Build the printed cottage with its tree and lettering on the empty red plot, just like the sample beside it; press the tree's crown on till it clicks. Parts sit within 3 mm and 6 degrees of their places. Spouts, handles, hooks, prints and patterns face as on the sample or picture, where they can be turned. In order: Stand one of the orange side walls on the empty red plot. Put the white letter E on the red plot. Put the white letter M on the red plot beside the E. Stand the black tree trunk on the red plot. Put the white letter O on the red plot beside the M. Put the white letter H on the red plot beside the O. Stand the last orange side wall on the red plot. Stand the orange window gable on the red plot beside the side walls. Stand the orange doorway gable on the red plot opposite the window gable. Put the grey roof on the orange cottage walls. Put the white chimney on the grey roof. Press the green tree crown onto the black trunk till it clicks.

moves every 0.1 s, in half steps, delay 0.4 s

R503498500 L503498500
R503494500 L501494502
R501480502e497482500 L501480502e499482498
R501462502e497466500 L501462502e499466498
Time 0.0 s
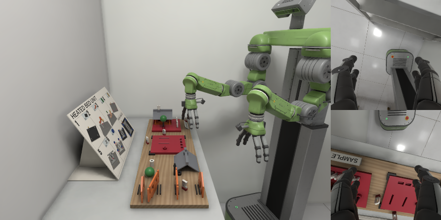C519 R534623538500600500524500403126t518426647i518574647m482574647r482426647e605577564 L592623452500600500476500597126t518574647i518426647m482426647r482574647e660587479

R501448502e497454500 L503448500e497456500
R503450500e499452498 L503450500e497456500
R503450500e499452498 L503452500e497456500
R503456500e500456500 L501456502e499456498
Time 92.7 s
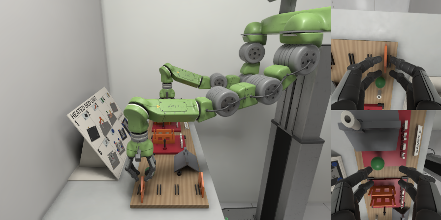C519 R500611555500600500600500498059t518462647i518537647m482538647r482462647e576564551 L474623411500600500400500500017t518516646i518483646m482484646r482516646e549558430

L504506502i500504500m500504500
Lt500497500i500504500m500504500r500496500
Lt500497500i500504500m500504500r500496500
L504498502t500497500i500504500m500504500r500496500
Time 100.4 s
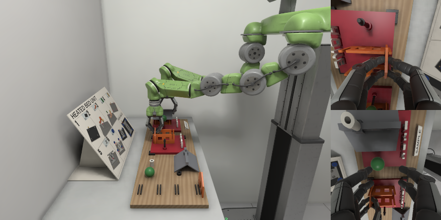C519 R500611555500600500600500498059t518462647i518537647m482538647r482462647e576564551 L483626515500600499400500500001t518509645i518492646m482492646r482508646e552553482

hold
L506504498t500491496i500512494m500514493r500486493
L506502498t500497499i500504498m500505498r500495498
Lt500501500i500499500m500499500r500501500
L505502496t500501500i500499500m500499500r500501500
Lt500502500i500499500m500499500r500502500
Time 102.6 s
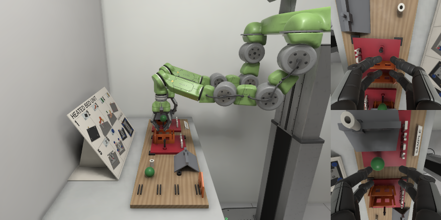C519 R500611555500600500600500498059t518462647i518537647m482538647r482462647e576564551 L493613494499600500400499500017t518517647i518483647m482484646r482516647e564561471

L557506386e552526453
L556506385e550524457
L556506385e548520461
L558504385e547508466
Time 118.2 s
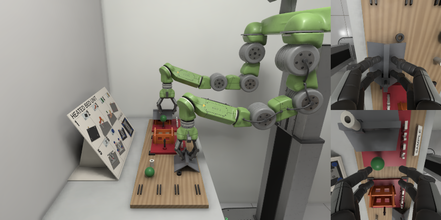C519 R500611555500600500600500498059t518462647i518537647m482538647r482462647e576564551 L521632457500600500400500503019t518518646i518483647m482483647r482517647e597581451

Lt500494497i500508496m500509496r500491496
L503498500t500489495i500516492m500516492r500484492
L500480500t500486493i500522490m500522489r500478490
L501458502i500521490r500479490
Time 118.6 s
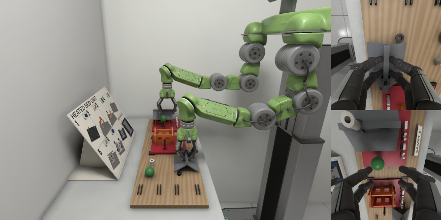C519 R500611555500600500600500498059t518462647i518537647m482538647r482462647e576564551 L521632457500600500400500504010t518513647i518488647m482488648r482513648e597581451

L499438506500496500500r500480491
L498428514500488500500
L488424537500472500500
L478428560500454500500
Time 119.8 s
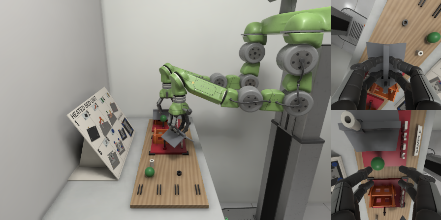C519 R500611555500600500600500498059t518462647i518537647m482538647r482462647e576564551 L512609479501600500415500448006t518511646i518489646m482489646r482512646e585563459

L467498585501432502500
L473514573501440502500
L484530548501458502500
L493540523502478503500
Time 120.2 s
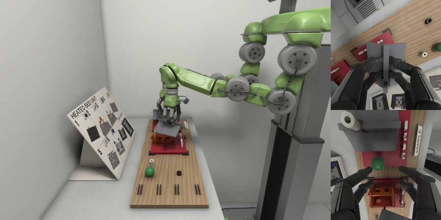C519 R500611555500600500600500498059t518462647i518537647m482538647r482462647e576564551 L505605499501600499454500411006t518511646i518489646m482489646r482512646e575554469

L499540506502492503500
L500534497
L502520496
hold
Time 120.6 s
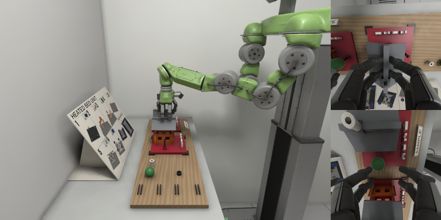C519 R500611555500600500600500498059t518462647i518537647m482538647r482462647e576564551 L499606513501600499492499400006t518511646i518489646m482489646r482512646e567550478

hold
hold
L503498498
hold
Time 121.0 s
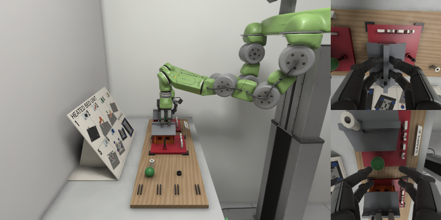C519 R500611555500600500600500498059t518462647i518537647m482538647r482462647e576564551 L498614515500600500498500400006t518511646i518489646m482489646r482512646e566554479

L504498495
L504498495
hold
hold
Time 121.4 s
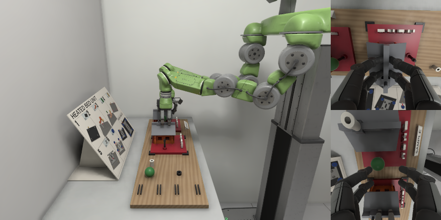C519 R500611555500600500600500498059t518462647i518537647m482538647r482462647e576564551 L498614515500600500498500400006t518511646i518489646m482489646r482512646e567554479

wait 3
L503500498
L504504499500498500500
L503508500
L503508500
L502508499
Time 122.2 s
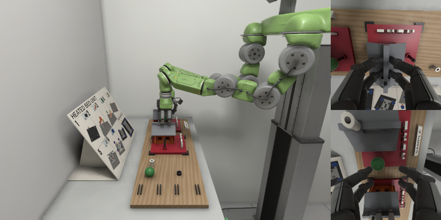C519 R500611555500600500600500498059t518462647i518537647m482538647r482462647e576564551 L498614515500600500498500400006t518511646i518489646m482489646r482512646e567554478

L503508498
L503508498
L503508498
L503506498
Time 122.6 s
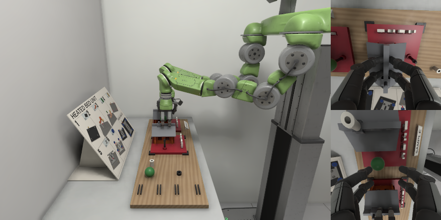C519 R500611555500600500600500498059t518462647i518537647m482538647r482462647e576564551 L498616515500600500498500400006t518511646i518489646m482489646r482512646e567555479

hold
hold
hold
hold
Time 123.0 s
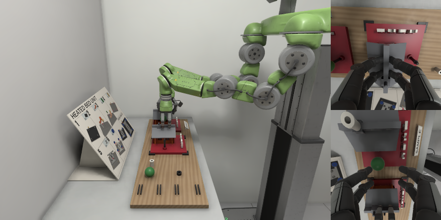C519 R500611555500600500600500498059t518462647i518537647m482538647r482462647e576564551 L498618515500600500498500400006t518511646i518489646m482489646r482512646e567556479

hold
Lt500493497i500510496m500511496r500490496
Lt500500501i500501500m500501500r500499500
Lt500501500i500499500m500499500r500501500
Lt500501500i500498500m500498500r500501500
Lt500502499m500498499r500502499
L503500498t500503500i500498500m500498500r500502500
Lt500506500i500494500m500494500r500506500
Lt500504500r500504500
Lr500503500
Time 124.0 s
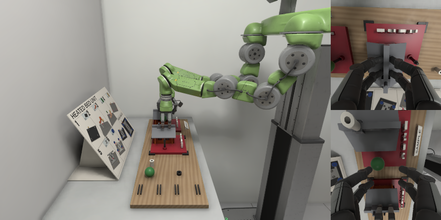C519 R500611555500600500600500498059t518462647i518537647m482538647r482462647e576564551 L498618515500600500498500400011t518514647i518487647m482487647r482514647e567556479

hold
hold
hold
hold
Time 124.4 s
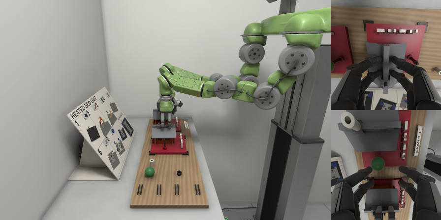C519 R500611555500600500600500498059t518462647i518537647m482538647r482462647e576564551 L498619515500600500498500400021t518519647i518482646m482482647r482518646e567556479

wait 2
L503494498
L503482498
L503464498
L500450490500502500500
L494446479
L487460460500504500500
L481486442500508500500
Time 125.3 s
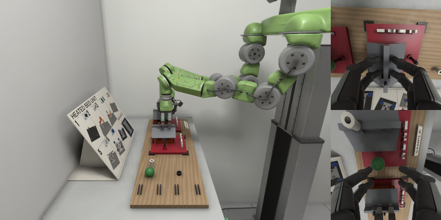C519 R500611555500600500600500498059t518462647i518537647m482538647r482462647e576564551 L498617515500600500498500400022t518519647i518481647m482481647r482519646e567555479

L473516422500512500500t500503500i500497500m500497500r500504500
L467534410500512500500
L462546398500514500500t500503500m500497500r500503500
L460550392500516500500
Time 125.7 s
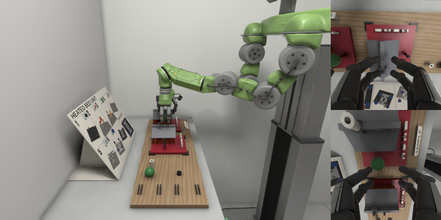C519 R500611555500600500600500498059t518462647i518537647m482538647r482462647e576564551 L497608511500600500497500400022t518519647i518481647m482481647r482519646e566550477

L459550390500516500500
L461552389498514501500
L462550393500514503500
L466550403500514503500
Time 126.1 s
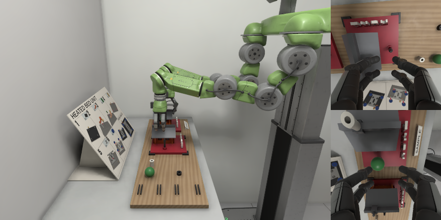C519 R500611555500600500600500498059t518462647i518537647m482538647r482462647e576564551 L489614493500600500488500401027t518522647i518478647m482478647r482522646e563555469

L473544425500510503500
L485538454498506501500
L493526478
hold
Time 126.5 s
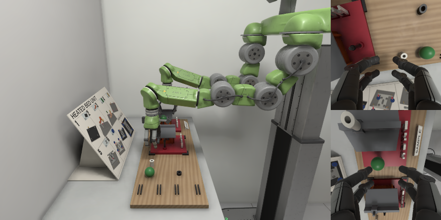C519 R500611555500600500600500498059t518462647i518537647m482538647r482462647e576564551 L482624473501600500478500402028t518522647i518478647m482478647r482522646e557559459

L503500500500500503500
hold
hold
hold
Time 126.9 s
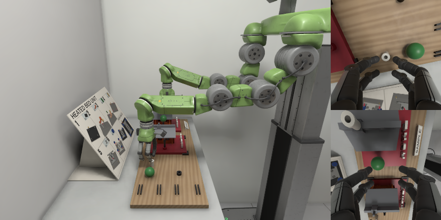C519 R500611555500600500600500498059t518462647i518537647m482538647r482462647e576564551 L476633459501600500472501404029t518522647i518478647m482478647r482522646e553561454

hold
hold
hold
hold
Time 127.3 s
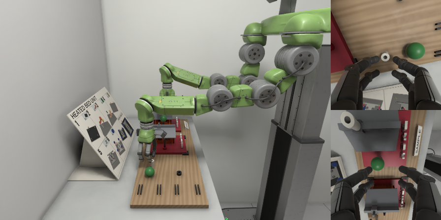C519 R500611555500600500600500498059t518462647i518537647m482538647r482462647e576564551 L476634459500600500472500404029t518522647i518478647m482478647r482522646e553561454

L504498502
hold
hold
L503498500
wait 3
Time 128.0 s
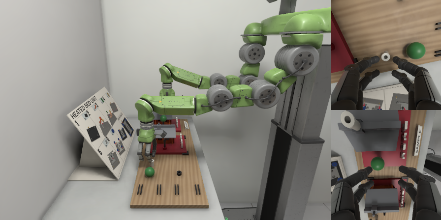C519 R500611555500600500600500498059t518462647i518537647m482538647r482462647e576564551 L476634460500600500472500404029t518522647i518478647m482478647r482522646e553561454

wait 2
L504510499
L506524501
L506530501
L504526499t500497500i500503500m500503500r500498500
L503516498t500495500i500505500m500505500r500495500
L502508499t500495500i500505500m500505500
Lt500495500i500505500m500506500r500495500
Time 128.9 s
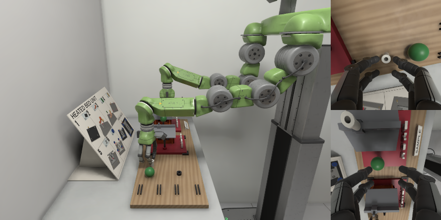C519 R500611555500600500600500498059t518462647i518537647m482538647r482462647e576564551 L476637460500600500472500404029t518522647i518478647m482478647r482522646e553562454

Lt500495500i500505500m500506500r500495500
Lt500495500i500505500m500506500r500495500
Lt500501500i500501500m500506500r500495500
Lt500501499i500500499m500506499r500495500
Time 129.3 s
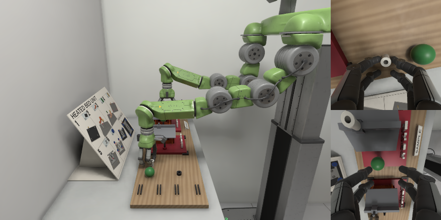C519 R500611555500600500600500498059t518462647i518537647m482538647r482462647e576564551 L476641460500600500472500404019t518517647i518482647m482482647r482518646e553563454

Lm500506499r500495500
Lm500505500r500495500
L504498499m500504500r500495500
Lt500501500r500495500
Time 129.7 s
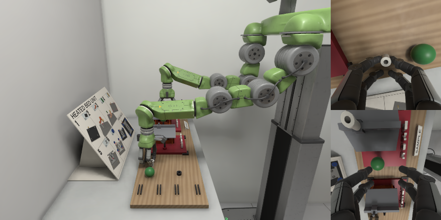C519 R500611555500600500600500498059t518462647i518537647m482538647r482462647e576564551 L476640460500600500472500404015t518515647i518484647m482488647r482513646e552563454

L504494502t500498499i500504499m500504498r500496498
L503478508t500493498i500510497m500509495r500491495
L506460518t500490497i500514495m500513493r500487493
L510442546r500488494
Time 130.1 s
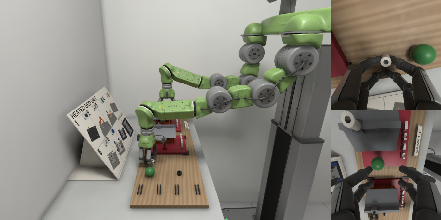C519 R500611555500600500600500498059t518462647i518537647m482538647r482462647e576564551 L476641460500600500472500404017t518516646i518484646m482494647r482508647e553563454

L513434576
L514430597
L518434607
L516434611
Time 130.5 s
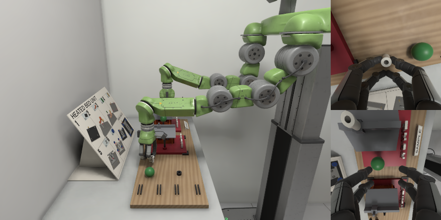C519 R500611555500600500600500498059t518462647i518537647m482538647r482462647e576564551 L477635462500600500472500404013t518515646i518486646m482495646r482506646e553562455

L516434611
L517432608
L517436605
L517446598
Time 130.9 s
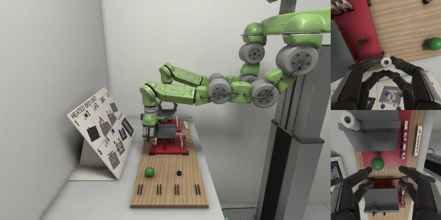C519 R500611555500600500600500498059t518462647i518537647m482538647r482462647e576564551 L479621483499600500472499404013t518515646i518486646m482495646r482506646e555556464

L514462585
L510490556
L506512528
L505516506
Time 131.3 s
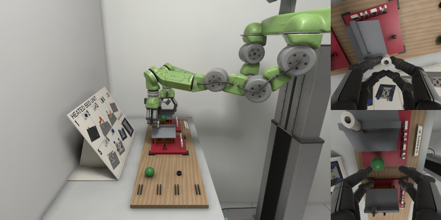C519 R500611555500600500600500498059t518462647i518537647m482538647r482462647e576564551 L482608506500600500472499404013t518515646i518486646m482495646r482506646e555546475

hold
hold
hold
hold
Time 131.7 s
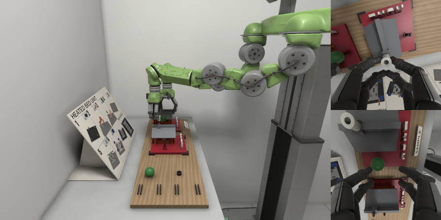C519 R500611555500600500600500498059t518462647i518537647m482538647r482462647e576564551 L483607517500600499472499404013t518515646i518486646m482495646r482506646e553541483

hold
hold
hold
L504498495
hold
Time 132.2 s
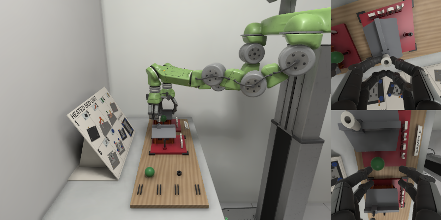C519 R500611555500600500600500498059t518462647i518537647m482538647r482462647e576564551 L483608517500600500472500404013t518515646i518486646m482495646r482506646e553542483

hold
hold
hold
hold
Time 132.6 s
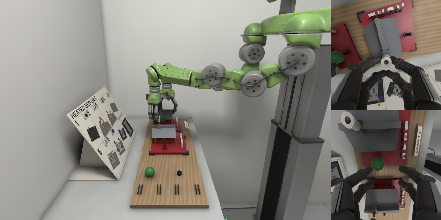C519 R500611555500600500600500498059t518462647i518537647m482538647r482462647e576564551 L483608517500600500472500404013t518515646i518486646m482495646r482506646e553542483

hold
L503502498
L504506499499500498500
Re496498501 L504508499e494510505
Re496496501 L504508499e494518502
Re496496501 L505510496e497518500
L503510498
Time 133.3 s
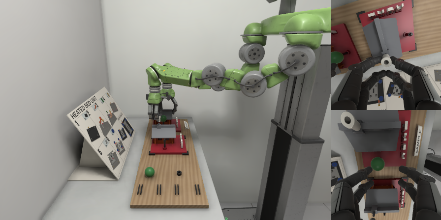C519 R500611555500600500600500498059t518462647i518537647m482538647r482462647e576564551 L483608517500600500472500404013t518515646i518486646m482495646r482506646e553542483

L505510496
L503510498
L503510498
L505510496
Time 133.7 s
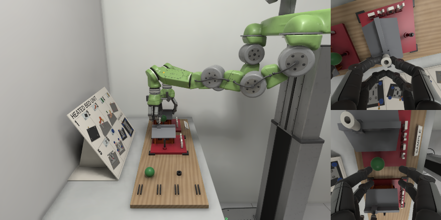C519 R500611555500600500600500498059t518462647i518537647m482538647r482462647e576564551 L483610517501600499472499404013t518515646i518486646m482495646r482506646e553545483

L505506496
L505504496
hold
hold
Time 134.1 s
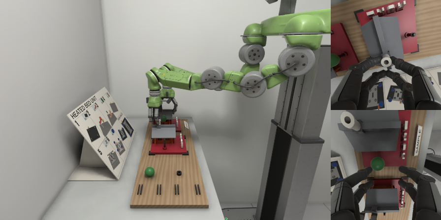C519 R500611555500600500600500498059t518462647i518537647m482538647r482462647e576564551 L484613517501600499472499404013t518515646i518486646m482495646r482506646e553546483

hold
hold
Lt500496498i500506498m500506497r500494497
L503502498t500501500i500501500m500501500r500499500
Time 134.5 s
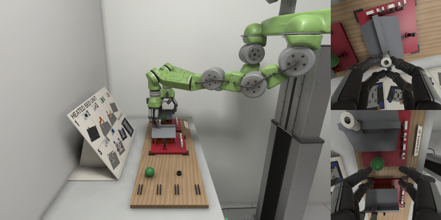C519 R500611555500600500600500498059t518462647i518537647m482538647r482462647e576564551 L484613517501600499472499404013t518515646i518486646m482495646r482506646e553546483

Li500499500m500499500r500501500
Lt500502500i500498500m500498500r500502500
Lt500502500i500498500m500498500r500502500
Lt500503500i500497500m500497500r500503500
L503494498t500507500i500493500m500488500r500512500
L503490498t500505500i500494500m500486500r500512500
L503476498t500502500i500497500r500510500
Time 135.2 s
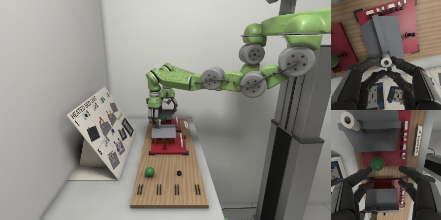C519 R500611555500600500600500498059t518462647i518537647m482538647r482462647e576564551 L484614517501600499472499404017t518517646i518484646m482493646r482508646e553546483

L504462495
L504454482
L503458465
L502476446
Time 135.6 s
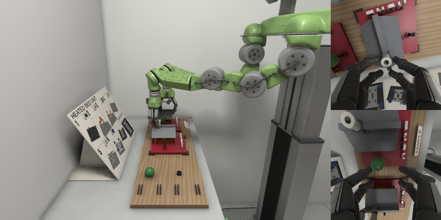C519 R500611555500600500600500498059t518462647i518537647m482538647r482462647e576564551 L483613517501600499472499404028t518523646i518479646m482484646r482517646e553546483

L499496430t500504500i500496500m500496500r500504500
L499516413t500507500i500493500m500493500r500507500
L496526400
L496534390
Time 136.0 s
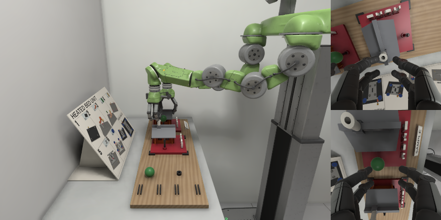C519 R500611555500600500600500498059t518462647i518537647m482538647r482462647e576564551 L483605514500600499472499404028t518522646i518478646m482478646r482522646e554543481

L497536384r500502500
L497536384
L497536384
L497536384
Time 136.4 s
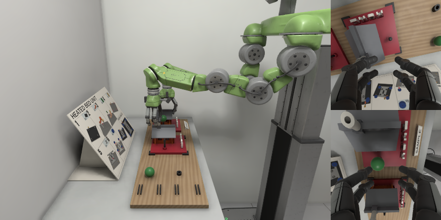C519 R500611555500600500600500498059t518462647i518537647m482538647r482462647e576564551 L482607497500600500472500404040t518528646i518473646m482473646r482527646e556548472

L496538382
L496538385501500502500
L495540391
L498542408
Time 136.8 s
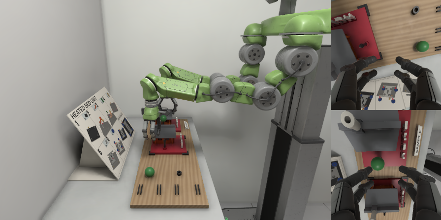C519 R500611555500600500600500498059t518462647i518537647m482538647r482462647e576564551 L481615473501600500472500404042t518529646i518471646m482471646r482529646e557555460

L499540433
L501536462
L502530486
L503518498
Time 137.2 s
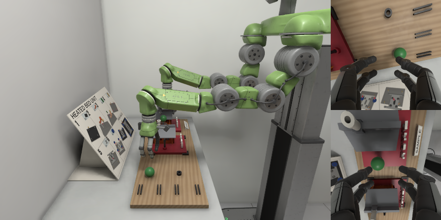C519 R500611555500600500600500498059t518462647i518537647m482538647r482462647e576564551 L480622452500600501471501404042t518529646i518471646m482471646r482529646e557560449

hold
L503498500
hold
hold
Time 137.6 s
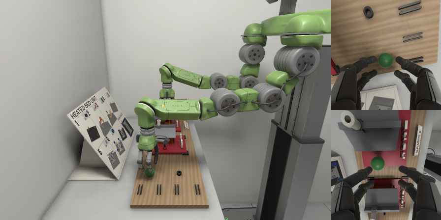C519 R500611555500600500600500498059t518462647i518537647m482538647r482462647e576564551 L479631439500600501471501404042t518529646i518471646m482471646r482529646e556563444

hold
hold
L502498503
hold
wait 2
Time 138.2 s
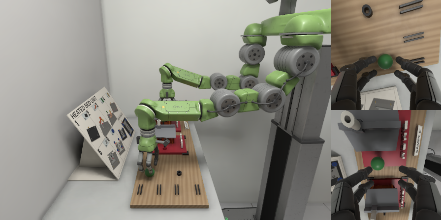C519 R500611555500600500600500498059t518462647i518537647m482538647r482462647e576564551 L479633439500600500471500404042t518529646i518471646m482471646r482529646e556564444

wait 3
L504510499
L506522501
L506528501
L503526500t500498500i500502500m500502500r500498500
L502516499t500496500i500504500m500504500r500495500
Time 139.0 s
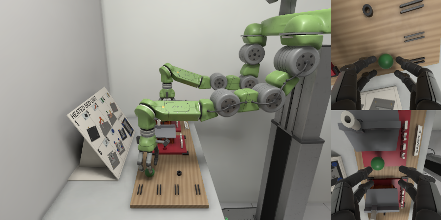C519 R500611555500600500600500498059t518462647i518537647m482538647r482462647e576564551 L479633439500600500472500404042t518529646i518471646m482471646r482529646e556564445

L502506499m500504500
L503500500t500496500i500504500m500504500r500495500
Lt500496500i500504500m500504500r500495500
Lt500496500i500504500m500504500r500495500
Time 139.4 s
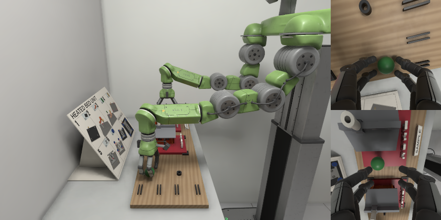C519 R500611555500600500600500498059t518462647i518537647m482538647r482462647e576564551 L479638439500600500471501404042t518529646i518471646m482472646r482529646e556565445

Lt500496500i500504500m500504500r500495500
Lt500496500i500504500m500504500r500499500
Lt500501500i500501500m500501500r500499500
Lt500495498i500508497m500509497r500491497
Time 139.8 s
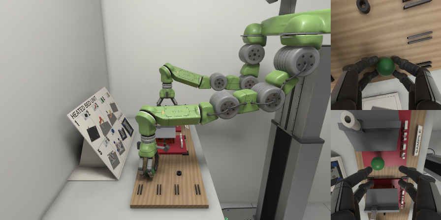C519 R500611555500600500600500498059t518462647i518537647m482538647r482462647e576564551 L479639439500600500471500404032t518523646i518476646m482476646r482523646e556566445

L504496502t500490496i500516494m500516494r500482493
L506482508t500487495i500518493m500518493r500480492
L510464523i500517494
L521452554m500517494
